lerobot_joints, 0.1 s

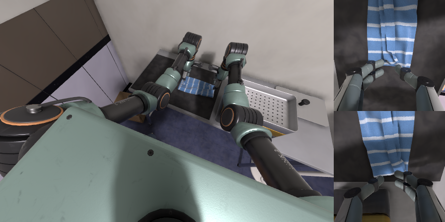R joints 54 -16 47 -10 -99 11, 658 -86 873, 4 0 -100, 100 0 4, 22, tips 0 -20 145, 12 19 146, -12 19 147. L joints 50 -14 55 -10 -101 9, 656 110 876, 7 0 -100, -100 -1 -7, 23, tips 0 20 146, 12 -19 147, -12 -20 147. Torso joints 685. Base. Camera 114 24 1426, 42 17 -89, 37 -93 0
{"right_j1.pos": 53.7, "right_j2.pos": -15.7, "right_j3.pos": 47.0, "right_j4.pos": -9.8, "right_j5.pos": -99.1, "right_j6.pos": 10.6, "right_grip.pos": 18, "right_thumb_x.pos": 0.0, "right_thumb_y.pos": -20.4, "right_thumb_z.pos": 145.3, "right_index_x.pos": 11.5, "right_index_y.pos": 18.8, "right_index_z.pos": 146.2, "right_middle_x.pos": -11.5, "right_middle_y.pos": 19.4, "right_middle_z.pos": 147.0, "left_j1.pos": 50.0, "left_j2.pos": -14.0, "left_j3.pos": 54.6, "left_j4.pos": -9.9, "left_j5.pos": -101.2, "left_j6.pos": 8.6, "left_grip.pos": 18, "left_thumb_x.pos": 0.0, "left_thumb_y.pos": 20.3, "left_thumb_z.pos": 145.6, "left_index_x.pos": 11.5, "left_index_y.pos": -19.2, "left_index_z.pos": 146.6, "left_middle_x.pos": -11.5, "left_middle_y.pos": -19.6, "left_middle_z.pos": 146.9, "t1.pos": 685.1, "forward.pos": 0.0, "left.pos": 0.0, "turn_left.pos": 0.0}

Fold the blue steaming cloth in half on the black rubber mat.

{"right_j1.pos": 53.1, "right_j2.pos": -15.9, "right_j3.pos": 48.2, "right_j4.pos": -10.1, "right_j5.pos": -99.7, "right_j6.pos": 10.5, "right_grip.pos": 18, "right_thumb_x.pos": 0.0, "right_thumb_y.pos": -20.0, "right_thumb_z.pos": 145.8, "right_index_x.pos": 11.5, "right_index_y.pos": 18.9, "right_index_z.pos": 146.2, "right_middle_x.pos": -11.5, "right_middle_y.pos": 19.3, "right_middle_z.pos": 147.0, "left_j1.pos": 49.5, "left_j2.pos": -14.1, "left_j3.pos": 55.8, "left_j4.pos": -10.0, "left_j5.pos": -101.7, "left_j6.pos": 8.4, "left_grip.pos": 18, "left_thumb_x.pos": 0.0, "left_thumb_y.pos": 20.4, "left_thumb_z.pos": 145.6, "left_index_x.pos": 11.5, "left_index_y.pos": -18.8, "left_index_z.pos": 146.5, "left_middle_x.pos": -11.5, "left_middle_y.pos": -19.6, "left_middle_z.pos": 146.8, "t1.pos": 685.1, "forward.pos": -5.3, "left.pos": 1.4, "turn_left.pos": 0.0}
